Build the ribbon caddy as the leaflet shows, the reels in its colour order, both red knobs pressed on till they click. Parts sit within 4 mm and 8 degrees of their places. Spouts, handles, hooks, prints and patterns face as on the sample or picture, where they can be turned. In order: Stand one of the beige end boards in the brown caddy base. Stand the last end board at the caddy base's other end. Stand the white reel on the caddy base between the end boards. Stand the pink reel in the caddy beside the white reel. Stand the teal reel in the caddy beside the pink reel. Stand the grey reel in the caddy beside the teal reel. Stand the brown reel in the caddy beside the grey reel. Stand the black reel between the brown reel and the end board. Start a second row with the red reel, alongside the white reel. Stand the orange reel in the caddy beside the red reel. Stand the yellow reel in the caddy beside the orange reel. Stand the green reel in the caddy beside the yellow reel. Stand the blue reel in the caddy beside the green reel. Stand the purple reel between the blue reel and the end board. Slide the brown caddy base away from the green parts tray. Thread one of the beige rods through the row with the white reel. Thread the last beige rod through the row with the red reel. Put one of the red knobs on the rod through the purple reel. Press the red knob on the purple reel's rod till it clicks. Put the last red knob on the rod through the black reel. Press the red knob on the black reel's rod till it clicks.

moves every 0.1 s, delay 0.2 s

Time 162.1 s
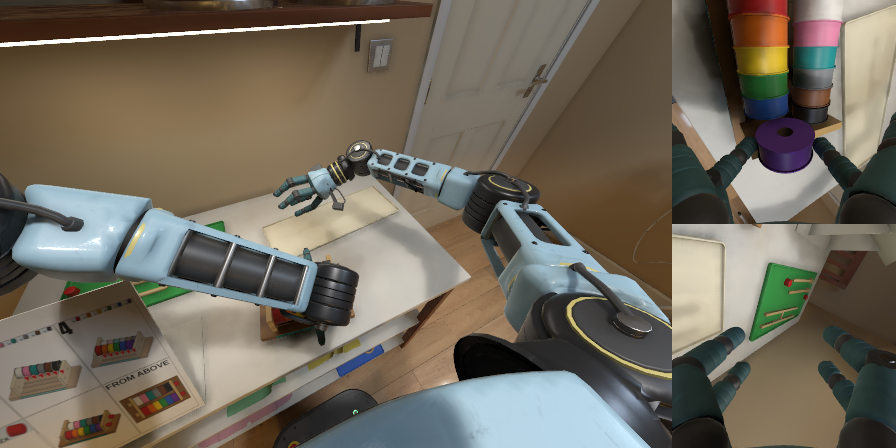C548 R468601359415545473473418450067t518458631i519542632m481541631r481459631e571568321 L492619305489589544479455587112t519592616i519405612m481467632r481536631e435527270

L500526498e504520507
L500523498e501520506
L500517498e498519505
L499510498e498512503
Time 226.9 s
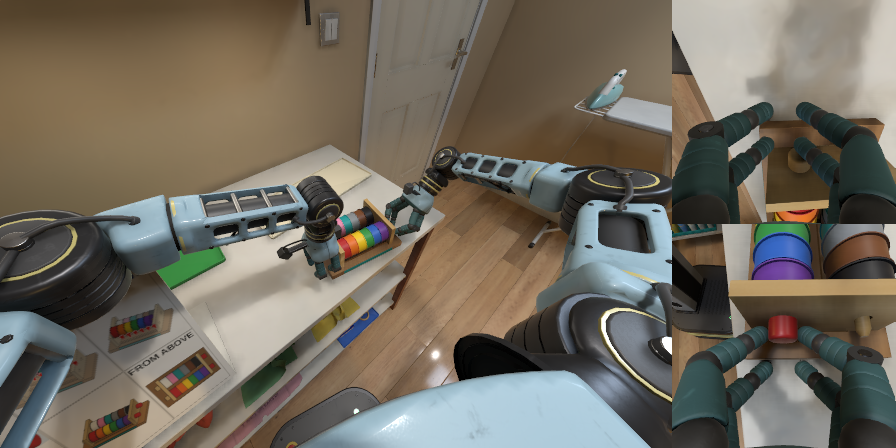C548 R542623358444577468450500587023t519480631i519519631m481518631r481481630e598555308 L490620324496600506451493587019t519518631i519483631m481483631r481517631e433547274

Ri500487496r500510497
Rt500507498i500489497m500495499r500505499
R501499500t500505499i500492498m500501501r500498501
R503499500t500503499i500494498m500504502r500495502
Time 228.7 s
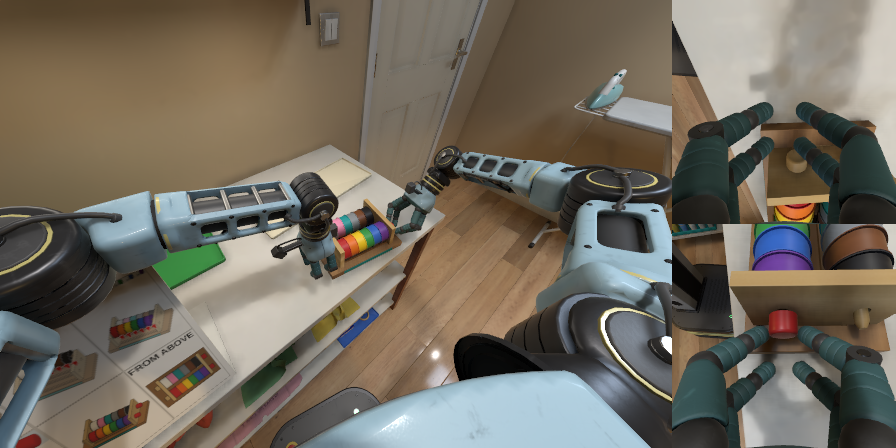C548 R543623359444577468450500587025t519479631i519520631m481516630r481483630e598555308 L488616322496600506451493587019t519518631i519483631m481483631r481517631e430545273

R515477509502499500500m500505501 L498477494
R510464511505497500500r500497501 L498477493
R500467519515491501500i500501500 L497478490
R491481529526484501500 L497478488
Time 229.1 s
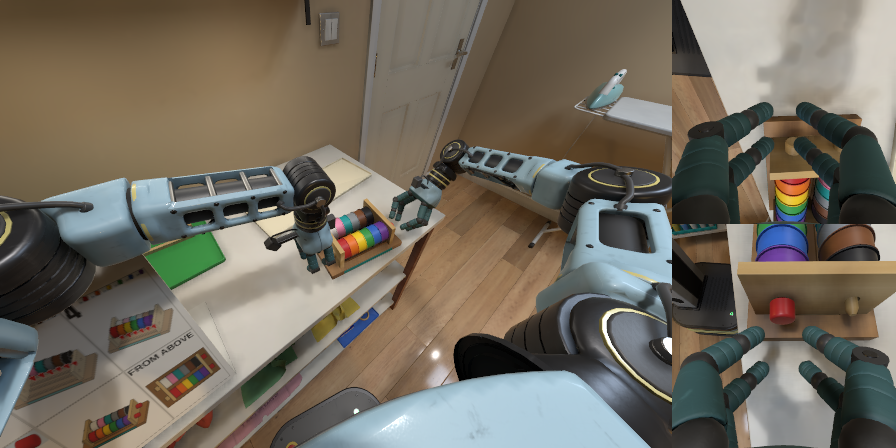C548 R548618362444577468450499586032t519476631i519524631m481523631r481477631e598555308 L487608321496600506451493587019t519518631i519483631m481483631r481517631e428541272

R485495538534478501500m500501500r500499500 L497480486499500499500
R483502542537476501500 L497481486
R483505542539475500500 L497481485
R483505542540474499500 L498480484
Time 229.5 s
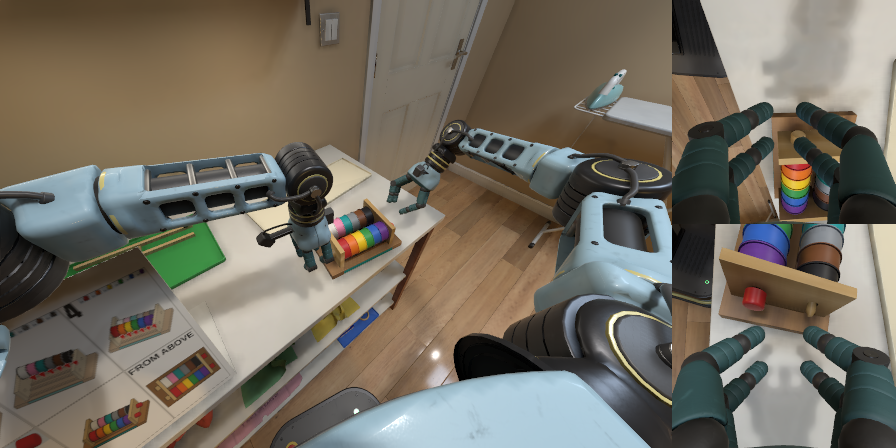C548 R545612373448583482434474571032t519476631i519525631m481524631r481476631e596553310 L486601317497600506450493587019t519518631i519483631m481483631r481517631e426537271

R483504541540474498500e489500509 L498480484
R483503541540474496500 L498481484
R483502540539474495500 L497481485
R483502539539474493500 L497481485
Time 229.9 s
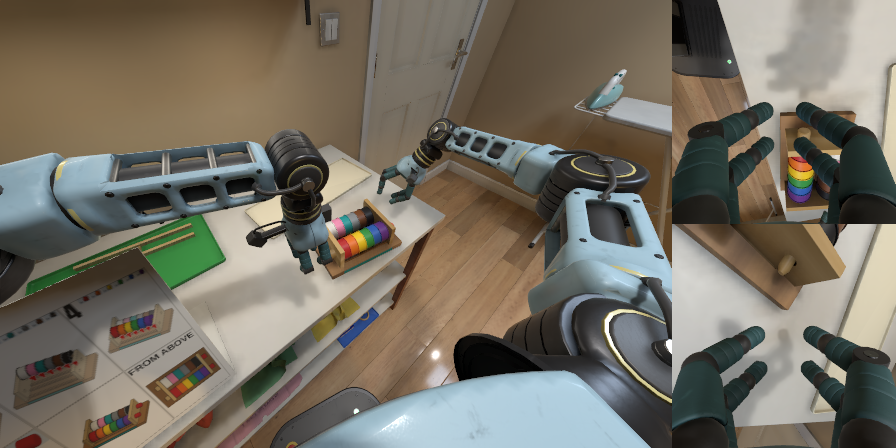C548 R539614389450586506418450528032t519476631i519525631m481524631r481476631e592553313 L486594312497600506450493587019t519518631i519483631m481483631r481517631e423534269

R483501539539475492500 L497481485
R484499538540475491500 L498480485
R485498537539476489500 L498481485500500501500
R485498535538477488500 L498481485
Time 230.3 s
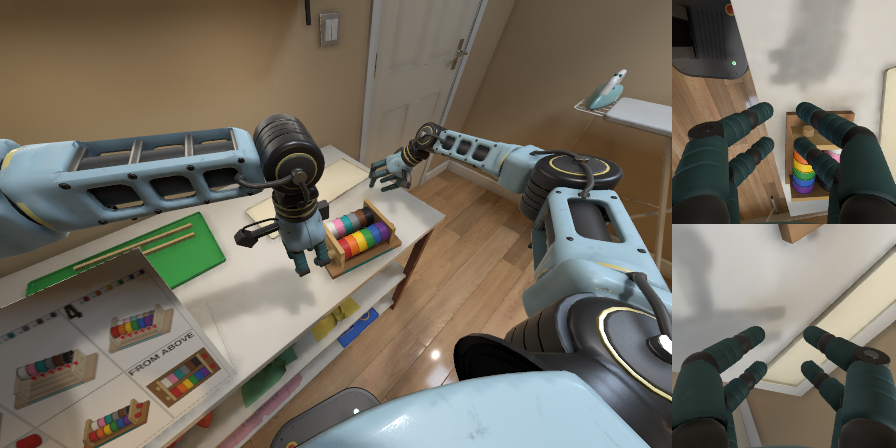C548 R533615403450582529413455478032t519476631i519525631m481524631r481476631e587555316 L485588307497600506450493587019t519518631i519483631m481483631r481517631e420530266

R487497531534480489500 L498482485
R489498526529483490500 L498484487
R492498519522488492500 L498490491
R494499513516492495500 L499495495
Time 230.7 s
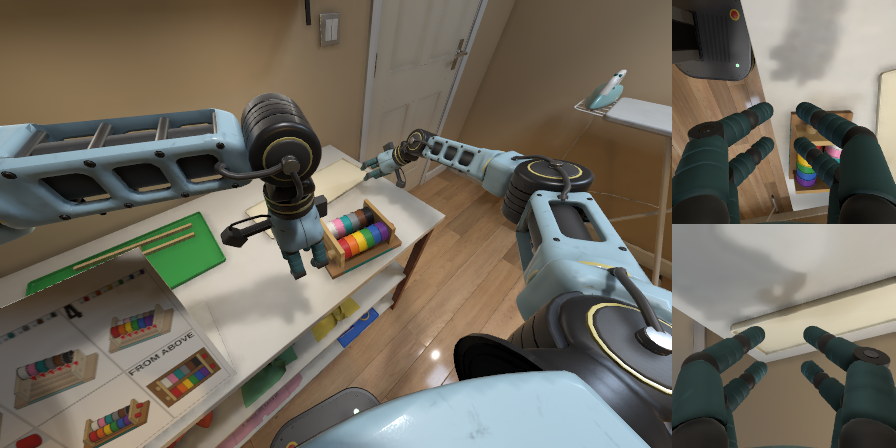C548 R528614416449571548421483441032t519476631i519525631m481524631r481476631e583558318 L484581303496600506450493586019t519518631i519483631m481483631r481517631e418527264

R496499507510495497500
hold
hold
hold
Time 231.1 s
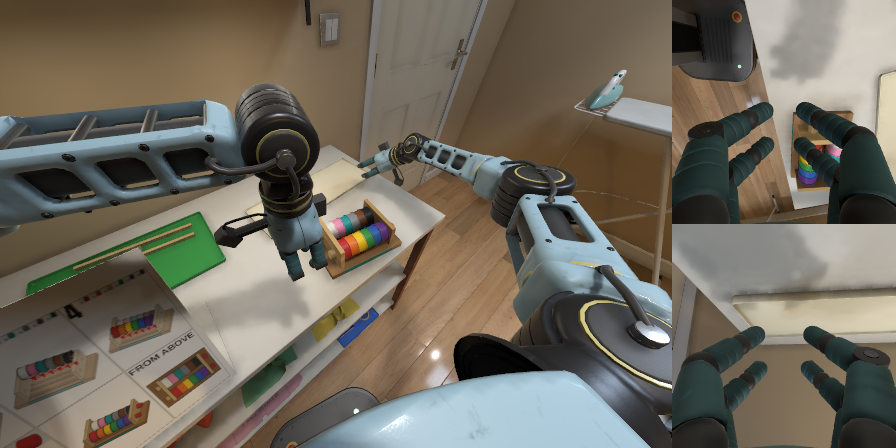C548 R526614421447565555427499432032t519476631i519525631m481524631r481476631e580561319 L484579301496600506450493586019t519518631i519483631m481483631r481517631e418525263

hold
B500500502
B500500507
B499499515
B499498523
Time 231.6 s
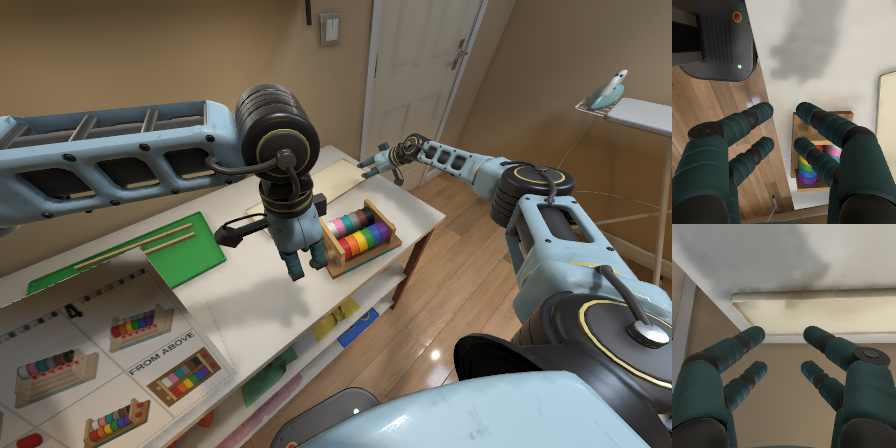C548 R526614421448564556427500432032t519476631i519525631m481524631r481476631e580562319 L484579301496600506450493587019t519518631i519483631m481483631r481517631e418525264

B498498531
B498498539
B498497546
B498496552
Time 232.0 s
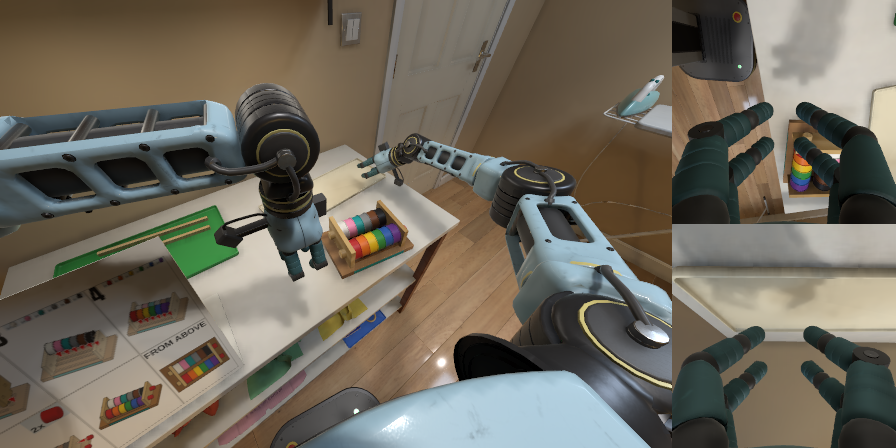C548 R526614421447564556427500432032t519476631i519525631m481524631r481476631e581562318 L484579301496600506450493587019t519518631i519483631m481483631r481517631e418525265

B498496558
B497496564
B497496569
B497495573
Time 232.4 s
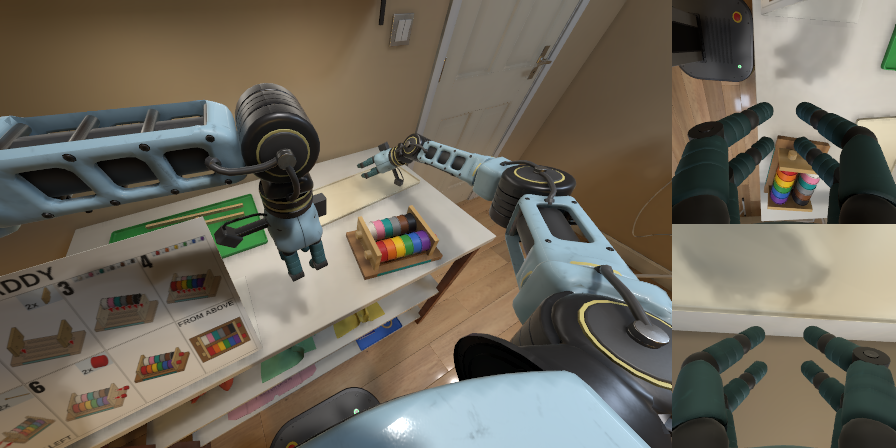C548 R526614421447564556427500432032t519476631i519525631m481524631r481476631e582562317 L484579301496600506450493586019t519518631i519483631m481483631r481517631e419525266

B497495576
B496495579
B496495582
B497494583
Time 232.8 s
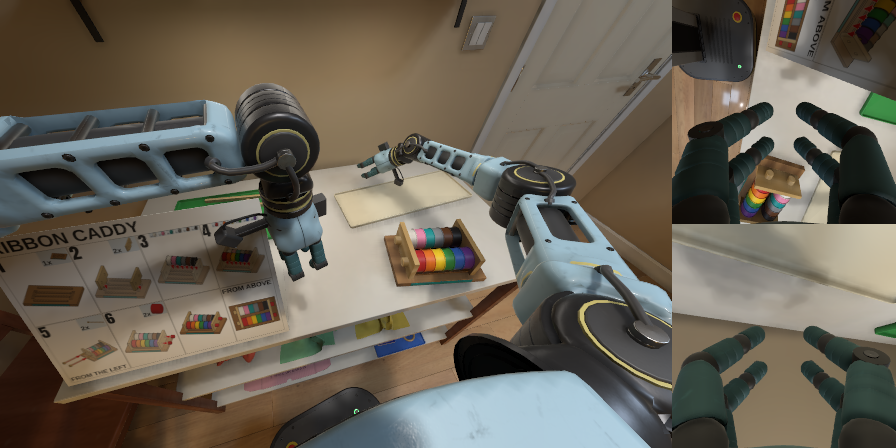C548 R526614421448564556427500432032t519476631i519525631m481524631r481476631e582562317 L484579301496600506450493586019t519518631i519483631m481483631r481517631e419525266

B497494583
B497495583
B496495582
B496495579
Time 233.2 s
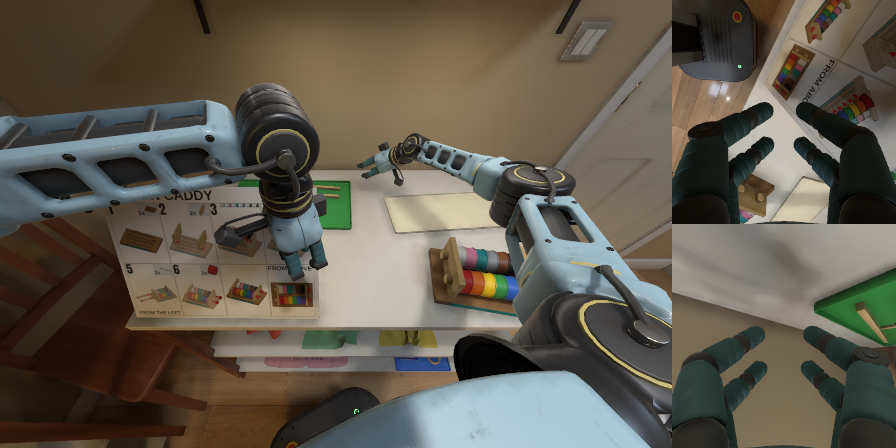C548 R526614421448564556427500432032t519476631i519525631m481524631r481476631e583562317 L484579301496600506450493587019t519518631i519483631m481483631r481517631e419525266

B497495576
B497495573
B497495570
B497496565
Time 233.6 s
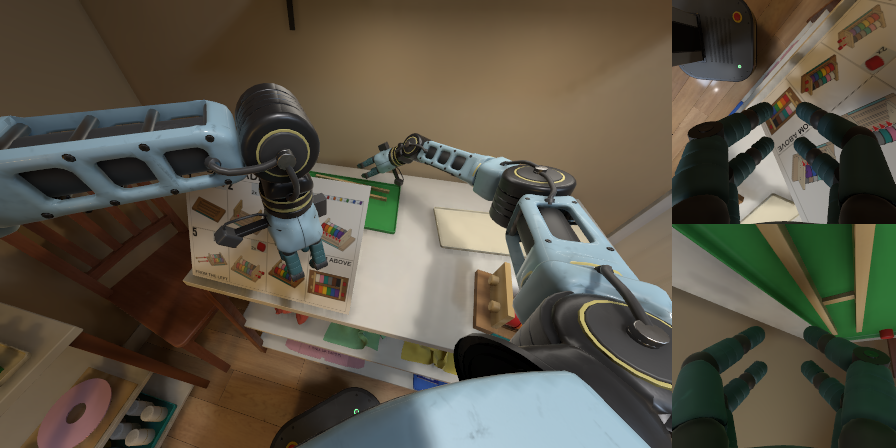C548 R526614421448564556427500432032t519476631i519525631m481524631r481476631e582562318 L484579301496600506450493586019t519518631i519483631m481483631r481517631e419525266

B498496559
B498497553
B498497546
B498498539
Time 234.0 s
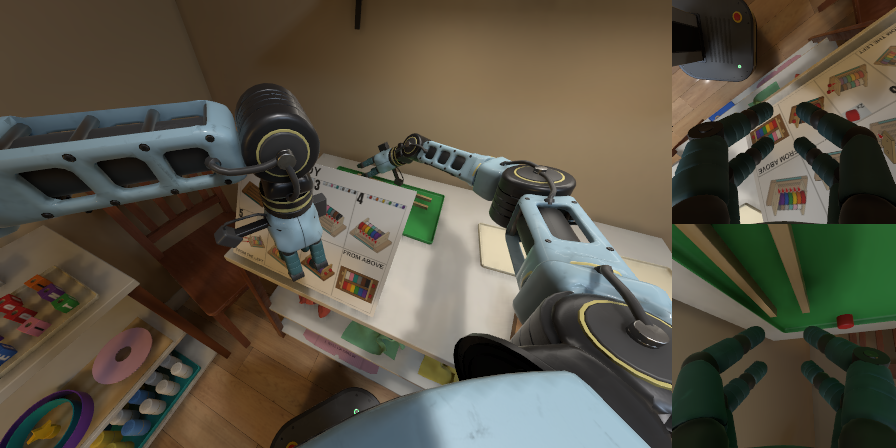C548 R526614421448564556427500432032t519476631i519525631m481524631r481476631e582562318 L484579301496600506450493586019t519518631i519483631m481483631r481517631e419525265

B498498532
B499498524
B499499516
B500500508
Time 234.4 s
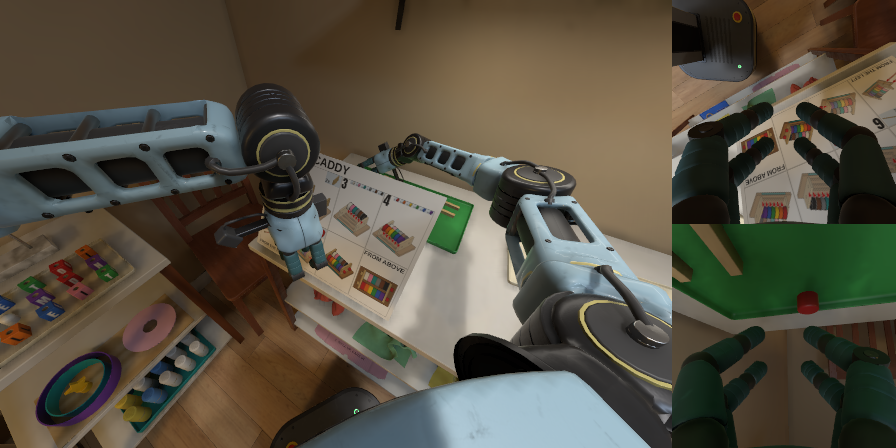C548 R526614421448564556427500432032t519476631i519525631m481524631r481476631e581562319 L484579301496600506450493586019t519518631i519483631m481483631r481517631e418525264

hold
hold
hold
R493506499
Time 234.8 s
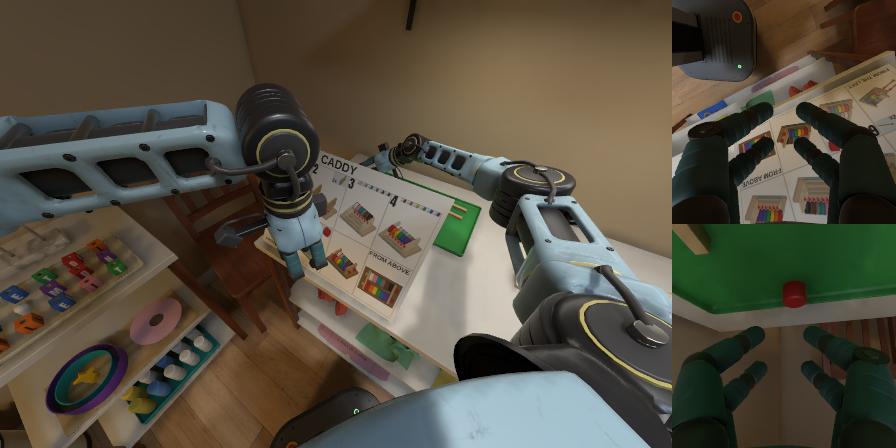C548 R526614421448564556427500432032t519476631i519525631m481524631r481476631e580562319 L484579301496600506450493587019t519518631i519483631m481483631r481517631e418525263

R487513499500499500500
R486518499
R491518499501499500500
R496518498
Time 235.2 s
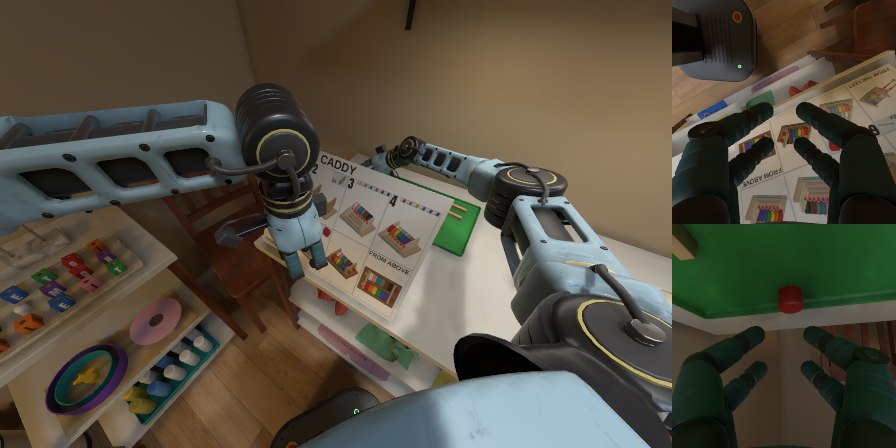C548 R524617421447564555428499431032t519476631i519525631m481524631r481476631e578563320 L484579301496600506450493587019t519518631i519483631m481483631r481517631e418525264

R499515498
R499510498
R499504498
hold
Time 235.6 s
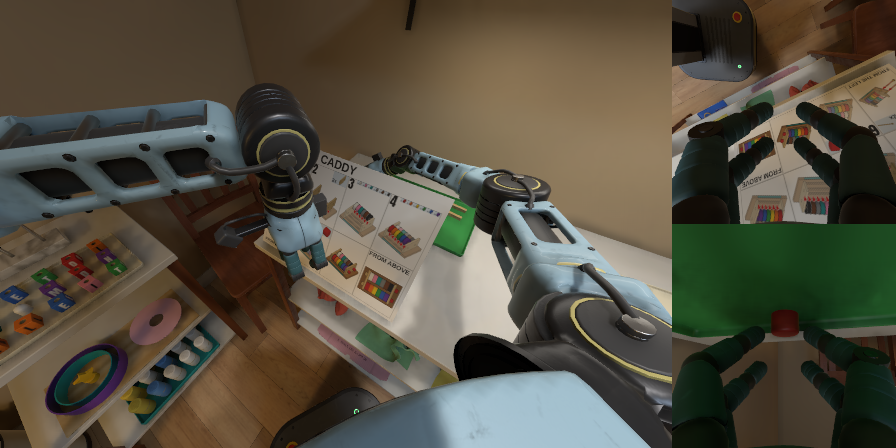C548 R522623421447564555428500430032t519476631i519525631m481524631r481476631e575567320 L484579301496600506450493586019t519518631i519483631m481483631r481517631e418525263

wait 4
R499498499
hold
hold
hold
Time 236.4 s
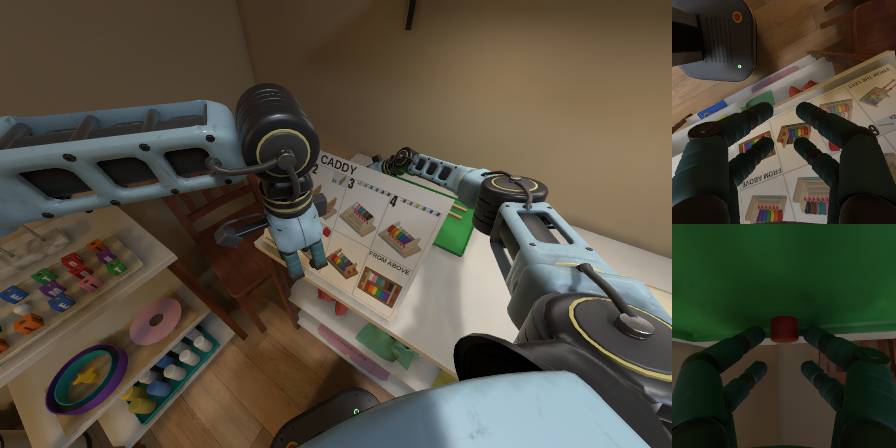C548 R522624421447564555428500431032t519476631i519525631m481524631r481476631e574567320 L484579301496600506450493586019t519518631i519483631m481483631r481517631e418525263

Rt500505500i500495500m500495500r500505500 L497502493
L494505488
Ri500495500m500495500r500505500 L492507484
Ri500497499m500497499r500503499 L492507485500499500500
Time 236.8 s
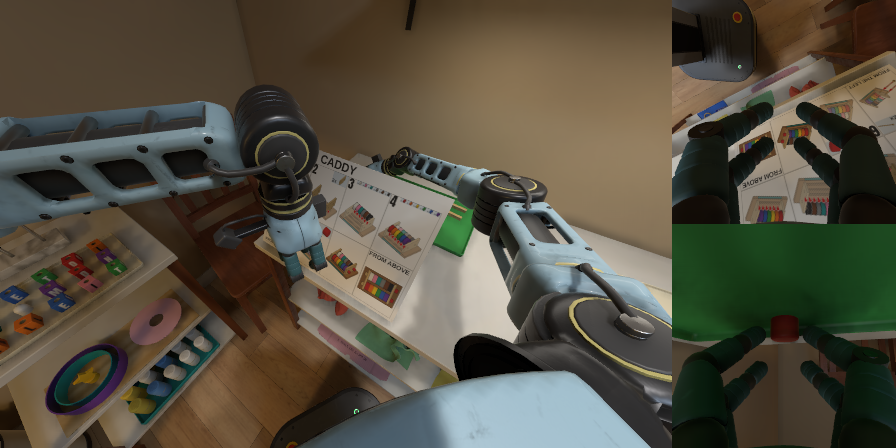C548 R522624422447564555428500431028t519478631i519523631m481523631r481477631e574567320 L484580300496600506450493586019t519518631i519483631m481483631r481517631e418525263

Rt500506498i500490497m500490497r500510497 L494505490
R500497498t500511496i500483494m500484494r500516494
R500489498t500512496i500483494m500483494r500516494
R500479497499500500500t500510497i500485495m500490497r500510497
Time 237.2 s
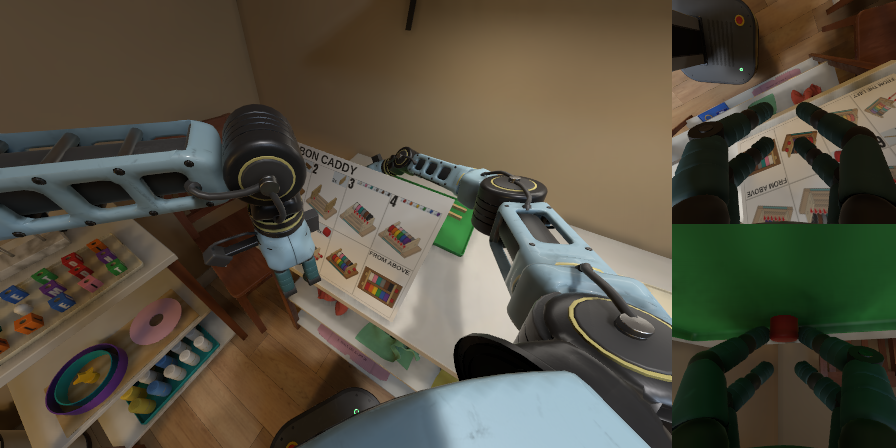C548 R522624422447564555428500431021t519482631i519519630m481516630r481484630e574567321 L482582296496600506450493586019t519518631i519483631m481483631r481517631e414526262

R500470493495503503500t500507498i500489496m500499500r500501500
R500466487489506506500t500505499i500492498m500504502r500497502
R501471479481512512500t500503499i500494498m500505502r500495502
R502478472474516516500t500503500i500495499m500506502r500494502 L500499498
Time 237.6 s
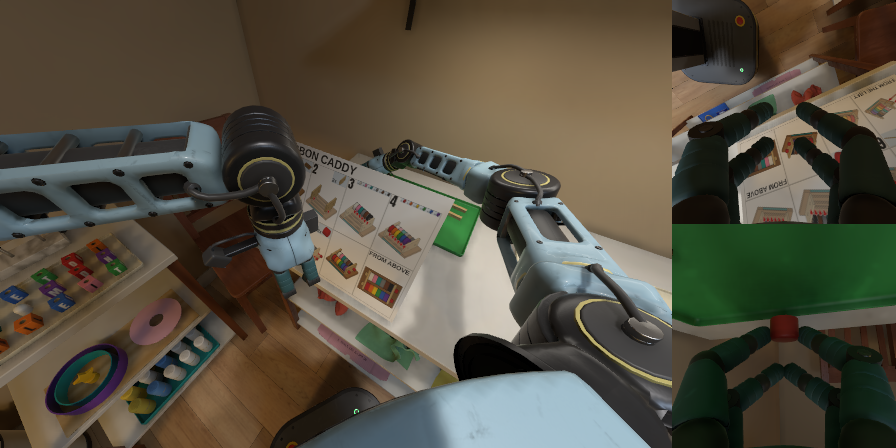C548 R522619421447565555427498431019t519483630i519518631m481507627r481493627e577564320 L482582296496600506450493586019t519518631i519483631m481483631r481517631e414526261

R502484466469519519500t500502500i500496499m500506502r500494502
R502486464467520520500i500497500m500505502r500495502
R502487463466520520500t500501499i500498499m500504501r500496501
R502487463465520519500m500503501r500497501
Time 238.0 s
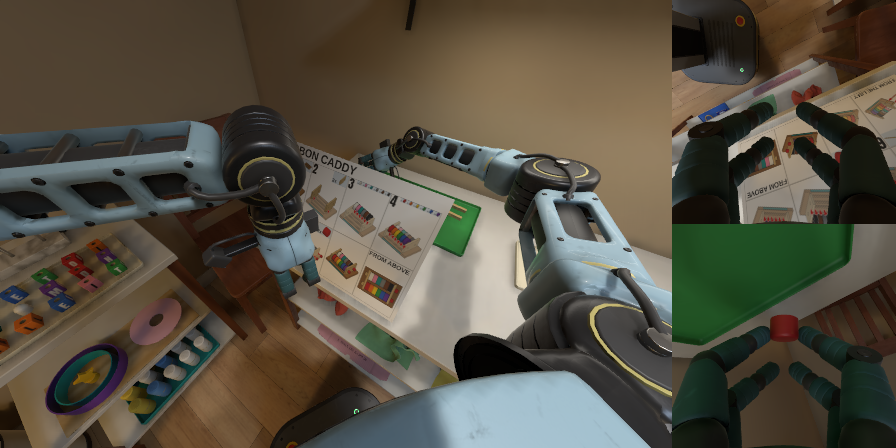C548 R523610411444570544419464454021t519482631i519519631m481513629r481487629e584558318 L482582296496600506450493586019t519518631i519483631m481483631r481517631e414526262

R502487463464520518500i500498499
R502486463463520517500t500501500m500502500r500498500
R502487463463520516500t500503499i500494498m500498499r500502499
R502487464463520515500t500505499i500492498m500495498r500505498
